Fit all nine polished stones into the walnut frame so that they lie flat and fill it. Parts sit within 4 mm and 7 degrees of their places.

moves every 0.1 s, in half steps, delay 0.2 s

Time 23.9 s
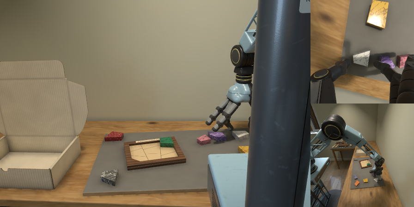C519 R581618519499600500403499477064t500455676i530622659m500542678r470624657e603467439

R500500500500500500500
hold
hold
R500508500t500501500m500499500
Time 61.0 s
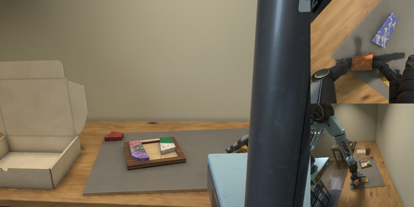C519 R584626457497600503433496574057t500458676i530623658m500539678r470625656e590445422

Rt500521495i500493506m500468490r500493506
R500498500t500519495i500494505m500472491r500492506
R500486500i500495504m500472492r500492506
R500470500t500517496i500495503m500475493r500492506
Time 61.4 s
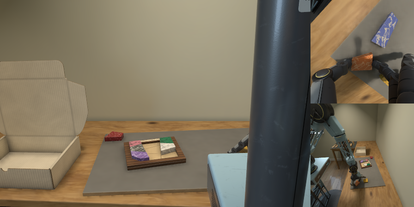C519 R584626457497600503433496574053t500460676i530614666m500537678r470617663e590445422

R499458499500502500500t500516497i500496503m500476494r500492505
R496456499500504500500t500515497m500477494r500492505
R485468504500512500500i500501499m500478494r500492505
R469480509500524500500t500514497m500479495r500492505
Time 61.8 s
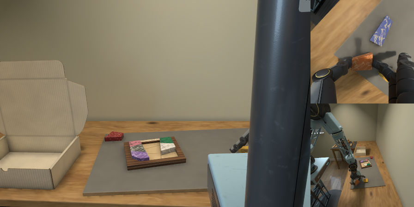C519 R584618457497600503434496575054t500460676i530607671m500537678r470607670e590439415

R448486516500540500500r500493504
R434486519500552500500
R428488522500558500500m500480495
R428490522500558500500t500513497r500498500e422502494
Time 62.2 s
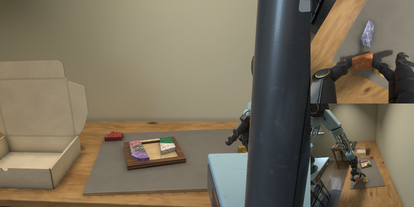C519 R574615460498600504456496590054t500460676i530603673m500537678r470599675e579437414

R428490522500556500500e424504493
R428492522500556500500r500498501e421506493
R427494521500558500500e418508493
R425494522501558499500e418512490
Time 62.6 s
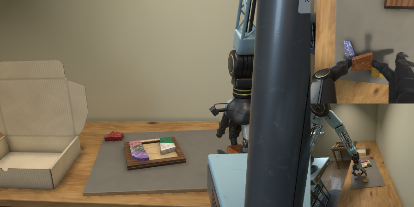C519 R559613465500600504498496600054t500460676i530603673m500537678r470596675e563438412

R425494522501558499500e418514487
R424498524500560500500e415520487
R423500525500562500500
R415502527500566500500
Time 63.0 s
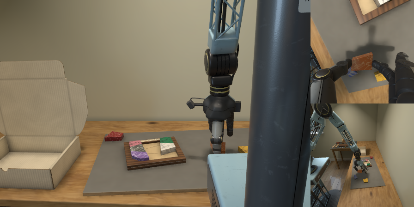C519 R544612470502600504540496591054t500460676i530603673m500537678r470595676e545441410

R410502527501572499500
R404506530501576499500
R400508531501580501500
R408510528501574501500
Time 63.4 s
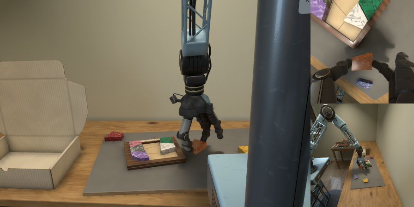C519 R525613476504600502581495559054t500460676i530603673m500537678r470595676e524449407

R424512524500562500500
R446510518500544500500
R466508512501528501500
R486504506501514501500
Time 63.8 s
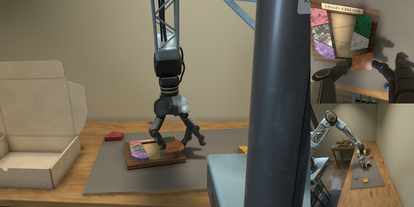C519 R508615481505600500599495517054t500460676i530603673m500537678r470595676e509458404

hold
hold
R501498499
hold
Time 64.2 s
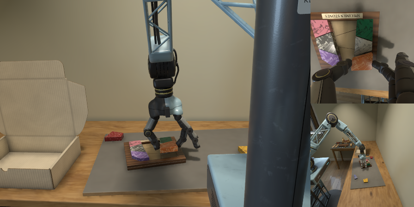C519 R506616482504600500599496510054t500460676i530603673m500537678r470595676e507460404

hold
R501500501
R504504501501500499500
R504510501
R503512500
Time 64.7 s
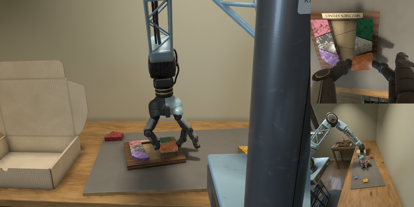C519 R506616482504600501599496510054t500460676i530603673m500537678r470595676e507460404

R501510501
R500510500
R500510500
R500512500
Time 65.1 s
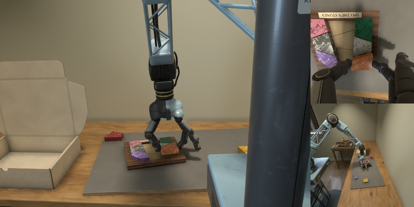C519 R507619482505600501599495510054t500460676i530603673m500537678r470595676e506461406

R501510499
R501508499
R501506499501498501500
hold
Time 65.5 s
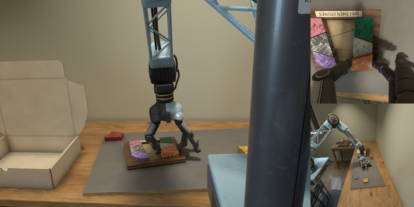C519 R507621482505600501599495510054t500460676i530603673m500537678r470595676e506463407

hold
hold
R501500501t500509499i500504498m500486497
R501502501t500503500i500501499m500496500
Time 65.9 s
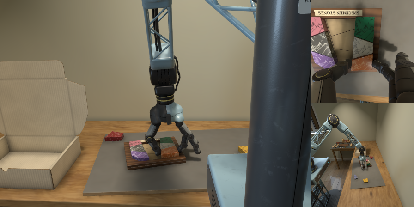C519 R507622482504600502599496511054t500460676i530603673m500537678r470595676e506463407

R500500500t500499500i500499500m500501500
R500496500i500499501
R501486499t500499500
R501474499m500501500
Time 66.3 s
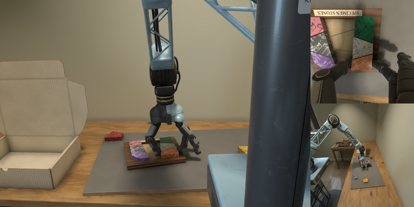C519 R507622482504600502599496511057t500458676i530603673m500539678r470595676e506463407

R501464499t500497500i500504497m500504500r500507497
R504464499499504499500t500496500i500512492m500505500r500517491
R514474491499512499500i500515489r500517490
R528488485500522500500i500514489r500512492
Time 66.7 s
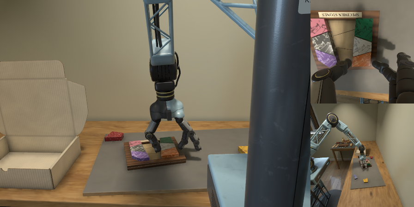C519 R507616482504600502599496511060t500457676i530605672m500540678r470600675e507459404

R552496472500536500500i500509492
R572498461500550500500i500509492m500501500r500513490
R584500451500562500500i500509492
R593502445497568500500
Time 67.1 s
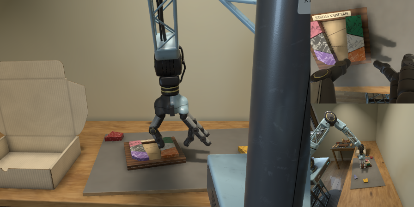C519 R515614478505600501599495490065t500455676i530617663m500543678r470613667e509455401

R597504446497572500500i500505496e511488497
R598506445499572499500i500504496
R598510445499572499500i500502498r500502498
R595512448499570499500
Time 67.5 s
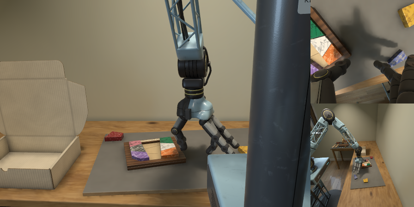C519 R535614466503600498582496443066t500454676i530623658m500543678r470623658e513452401

R586512455499560499500
R569512461499550499500
R548510471500536500500r500503497
R532508481500522500500
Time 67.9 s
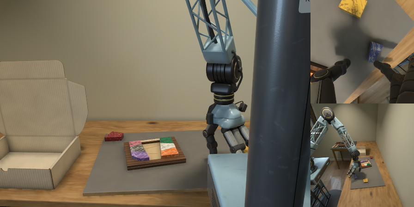C519 R554617455502600496546496412066t500454676i530625657m500543678r470623659e518450404

R515502490499510499500
hold
R499500501
hold
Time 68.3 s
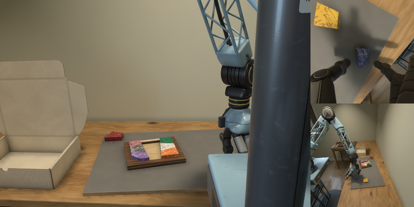C519 R559618452502600496532496406066t500454676i530625657m500543678r470622659e520450406

hold
hold
R504508499t500504500m500497500r500502498
R507518498t500507500m500493500
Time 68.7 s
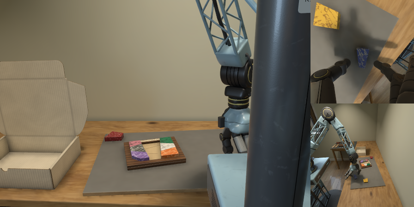C519 R559618452502600496533495406066t500454676i530625657m500543678r470622659e520451406

R506528500t500510500m500490500
R501530501t500511500m500489500
R500524500t500506499i500498502m500492498r500502498
R500516500t500501500i500499500m500499500r500503497
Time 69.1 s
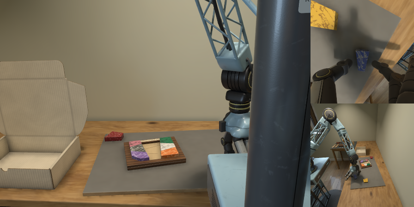C519 R560623452502600496533495406048t500463676i530625657m500534678r470621660e520454410

R501508499t500502500i500500499m500499500
Rt500506499i500499501m500493499r500503497
Rt500513497i500496503m500482495r500499500
Rt500500501i500501500m500501500r500504496
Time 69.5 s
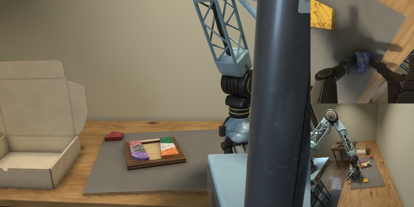C519 R560626452502600496533495406039t500467676i530624657m500530677r470620661e521455412

R500500500t500497501m500506502r500505496
Rt500501500i500502498m500500501r500507494
Rt500511497i500497503m500484496r500503498
Rt500519494i500494505m500472490r500497502
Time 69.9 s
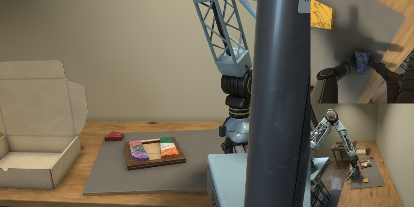C519 R560625452502600496533495406036t500469676i530624658m500528678r470621660e521455412

Rt500501500i500503497m500500501r500503497
Rt500508498i500502498m500489497r500500499
Rt500515495i500496503m500477491r500494505
R500498500t500519493i500492506m500471487r500492506
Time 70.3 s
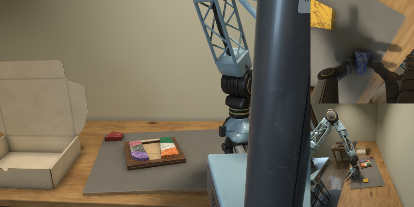C519 R560625452502600496533495406028t500472675i530622659m500524677r470622659e521455412

R500486500t500521493i500492506m500471488r500492506
R500472500i500492506m500471488r500492505
R500460500t500520493i500492505r500492505
R497456500500496500500i500492505r500492505
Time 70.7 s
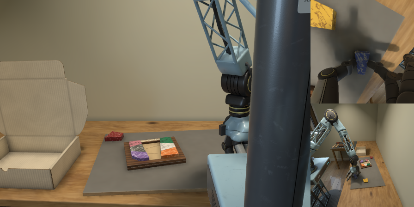C519 R560623452502600496533495406026t500473675i530613666m500523677r470612667e521453410

R490468507500486500500t500519493i500492505r500492505
R476482516500472500500i500492505m500471488r500492505
R462488530500452500500i500492504r500491504e489500489
R448488539500434500500e489500489
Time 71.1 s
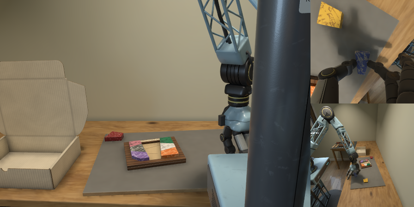C519 R558616453502600496542496410026t500474675i530603673m500523677r470602673e520449404

R436488546500420500500t500518493i500496502m500472488r500496502e491500492
R429488550500412500500i500496501e497500494
R426488553501408501500
R426490553501408501500
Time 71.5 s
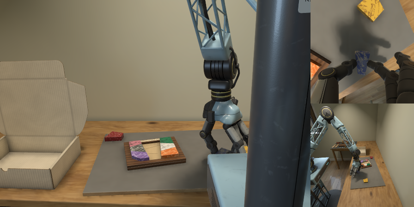C519 R545614463504600497584495446026t500474675i530596676m500523677r470596676e518449403

R426492553501408501500
R426494553501408501500
R426496553500408503500
R429498553500408503500
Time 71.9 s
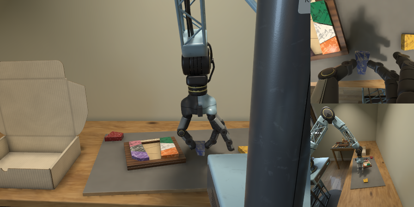C519 R529612475505600501599495512026t500474675i530594676m500523677r470595676e519450404

R429500553501408501500e505516527
R427500555501408501500
R424502552501408501500
R429506553501408501500
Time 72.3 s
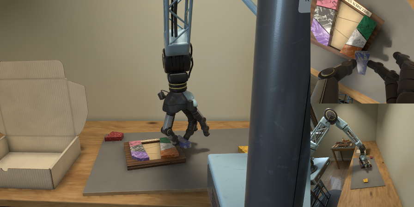C519 R513612486504600503569495572026t500474675i530594676m500523677r470595676e520453410

R429506553501408501500
R429508553500410503500
R437510547500420503500
R451510539501434501500
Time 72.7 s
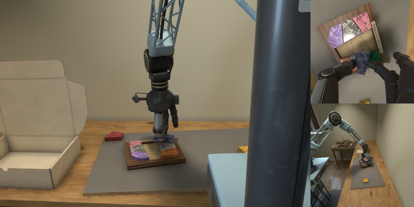C519 R498614498501600504508496600026t500474675i530594676m500523677r470595676e523460419

R464508526501454501500
R476506516500472500500
R489502509500486500500
R497500503501496501500
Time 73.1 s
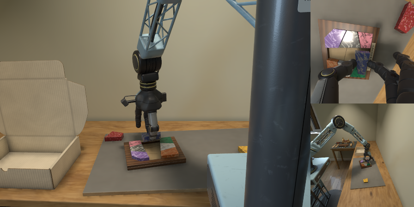C519 R489616504499600504471496596026t500474675i530594676m500523677r470595676e525465425

hold
hold
R501500499
R501504499
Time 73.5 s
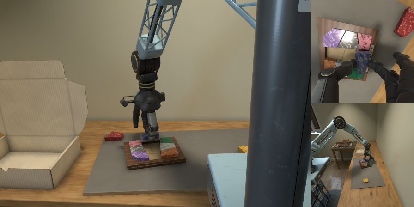C519 R489616505499600505470495595026t500474675i530594676m500523677r470595676e525466426

R500508500503502500500
R500510500
R501510499
R503510500
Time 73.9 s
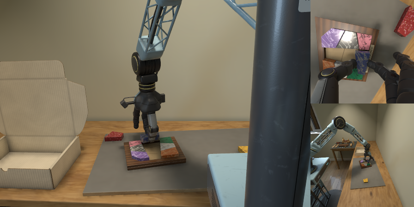C519 R489618504499600506470494595026t500474675i530594676m500523677r470595676e524466426

R501510501
R499510501
R500510500
R500510500
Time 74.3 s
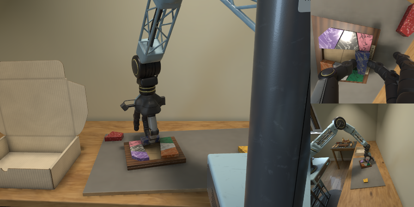C519 R489620505499600506470494595026t500474675i530594676m500523677r470595676e524468427

R500508500
R499504501
hold
hold
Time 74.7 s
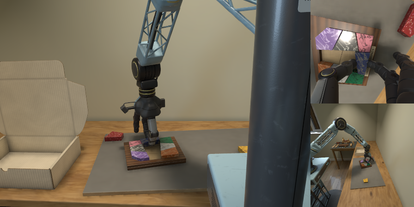C519 R489622505499600506470494595026t500473675i530594676m500523677r470595676e523469427

R500500500t500511497m500482494
Rt500502499m500497499
Rt500499500m500501500
R500496500
R500486500t500499500
R501474499m500501500
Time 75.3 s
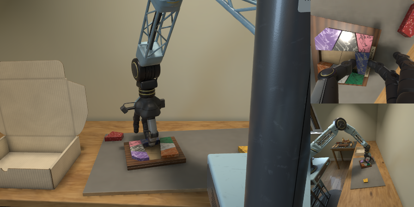C519 R489622505499600506470494595030t500472675i530594676m500525677r470595676e523469427

R503466500t500496500i500509496m500505500r500508496
R506464500500498500500t500492500i500519490m500509500r500517491
R514474497500488500500t500489500i500517490m500512500r500522486
R527488493500474500500t500487501i500518488m500512501r500518487
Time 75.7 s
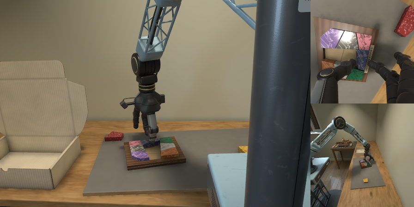C519 R489616505499600506470494595037t500468675i530603672m500529677r470603672e525465425

R548496491500456500500t500488500i500514490m500511500r500512491
R569498486499440499500t500492500m500507500r500507494
R585498482499426499500t500496500i500505496m500504500r500504497
R590498482499418501500r500502498
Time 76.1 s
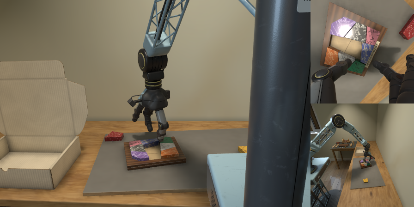C519 R498614503498600505443494582064t500455676i530622659m500542678r470622659e535460427

R595500480499414501500
R596500482497414500500
R593500479499414499500
R593502479499414499500
